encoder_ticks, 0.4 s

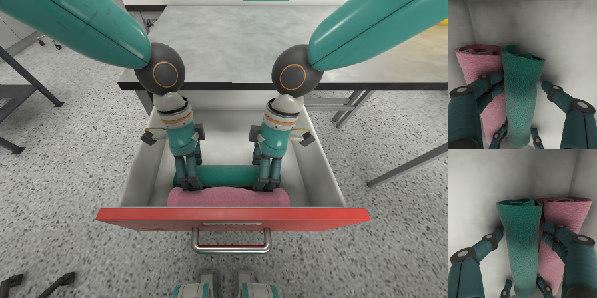R joints 84 30 -118 85 106 -42 -119, 348 -86 671, -25 10 -96, -97 -1 25, 63, tips 0 -41 146, 12 40 147, -12 40 147. L joints 84 28 -116 83 107 -43 -120, 350 69 673, -26 -12 -96, 97 0 -26, 64, tips 0 41 145, 12 -40 147, -12 -40 147. Torso joints 484. Base. Head 0 56. Camera 179 0 1027, 56 0 -83, 0 -100 0
3007,2388,705,3010,3255,1574,690,63,0,-41,146,12,40,147,-12,40,147,3001,2371,725,2990,3266,1562,688,64,0,41,145,12,-40,147,-12,-40,147,484,0,0,2048,2048,2685

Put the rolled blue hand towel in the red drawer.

3012,2390,703,3018,3247,1579,700,63,0,-41,145,12,40,147,-12,40,146,3005,2373,722,2996,3258,1568,697,64,0,41,145,12,-40,147,-12,-40,146,484,0,0,2048,2050,2685
